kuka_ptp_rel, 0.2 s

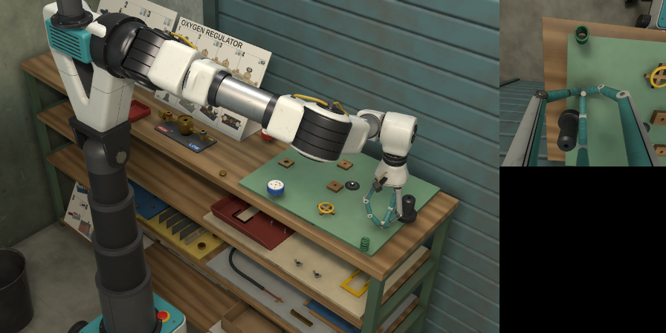R joints 47 80 -73 94 80 -65 -48, 433 -594 879, 0 0 -100, 46 89 0, 9, tips 0 -9 200, 10 6 200, -10 6 200. Torso joints 498. Base. Camera -761 -1120 1971, 62 52 -59, 64 -77 1

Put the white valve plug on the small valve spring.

GRIP(0.0)
SET_thumb({thumb_x 0.0, thumb_y 4.5, thumb_z -3.0})
SET_index({index_x -7.9, index_y -5.0, index_z -4.4})
SET_middle({middle_x 7.6, middle_y -4.8, middle_z -4.3})
